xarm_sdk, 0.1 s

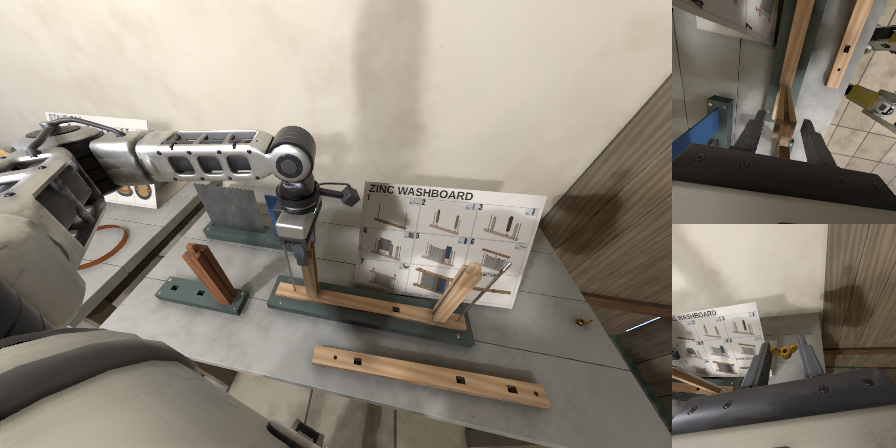R 496 -431 332, 82 39 -41, 43 -90 0, 35. L 357 207 223, 0 0 -100, -97 -23 0, 50. Base. Head 24 45. Camera 115 33 583, 65 29 -70, 41 -91 0
right.set_servo_cartesian([495.7, -430.5, 331.7, -179.4, -65.7, 24.7])
right.set_gripper_position(270)
left.set_servo_cartesian([356.8, 207.0, 223.4, -179.9, 0.0, -76.7])
left.set_gripper_position(384)
base.move(0.0, 0.0, 0.0)
head.move(24.0, 44.6)

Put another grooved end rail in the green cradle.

right.set_servo_cartesian([495.6, -430.6, 331.8, -179.4, -65.7, 24.7])
right.set_gripper_position(193)
left.set_servo_cartesian([356.4, 207.9, 262.4, -179.9, 0.0, -76.8])
base.move(-0.1, 0.0, 0.0)
